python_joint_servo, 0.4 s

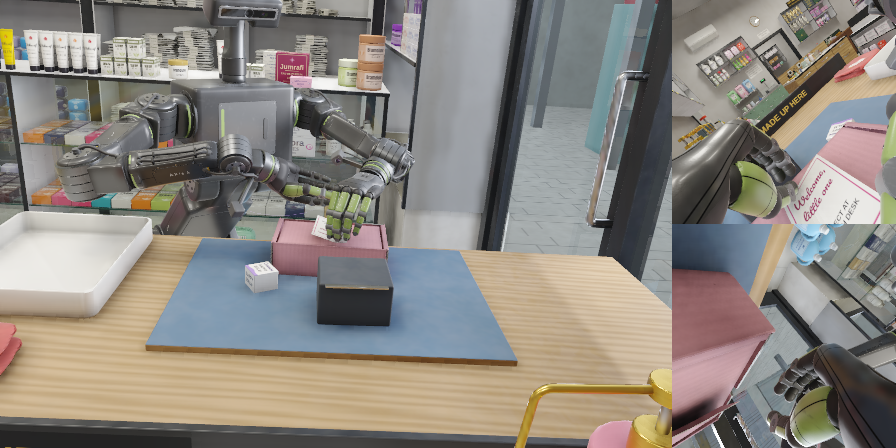R joints 74 47 -70 110 116 -45 -148, 475 -8 977, 62 77 -16, -72 46 -52, 18, tips 15 30 124, 21 63 125, 4 63 125, -12 64 121, -28 66 110. L joints 71 17 -59 74 85 -42 -20, 608 -81 956, 22 -47 -86, -40 76 -52, 5, tips 15 -37 124, 21 -57 126, 4 -58 125, -13 -58 121, -27 -60 109. Torso joints 322. Base. Camera 1417 -691 1357, -75 56 -35, 58 81 6
right.servo_j([1.292, 0.820, -1.225, 1.913, 2.026, -0.788, -2.587])
right.gripper.move(0.018)
right.move_thumb(0.015, 0.030, 0.124)
right.move_index(0.021, 0.063, 0.125)
right.move_middle(0.004, 0.063, 0.125)
right.move_ring(-0.012, 0.064, 0.121)
right.move_little(-0.028, 0.066, 0.110)
left.servo_j([1.235, 0.294, -1.027, 1.297, 1.485, -0.738, -0.357])
left.gripper.move(0.005)
left.move_thumb(0.015, -0.037, 0.124)
left.move_index(0.021, -0.057, 0.126)
left.move_middle(0.004, -0.058, 0.125)
left.move_ring(-0.013, -0.058, 0.121)
left.move_little(-0.027, -0.060, 0.109)
torso.move(0.322)
base.move(0.000, 0.000, 0.000)

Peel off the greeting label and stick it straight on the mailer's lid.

right.servo_j([1.292, 0.818, -1.224, 1.907, 2.030, -0.791, -2.591])
right.move_ring(-0.012, 0.064, 0.122)
left.servo_j([1.223, 0.293, -1.034, 1.287, 1.485, -0.740, -0.370])
left.gripper.move(0.028)
left.move_thumb(0.012, -0.014, 0.127)
left.move_index(0.021, -0.057, 0.125)
left.move_middle(0.004, -0.057, 0.125)
left.move_little(-0.028, -0.060, 0.109)
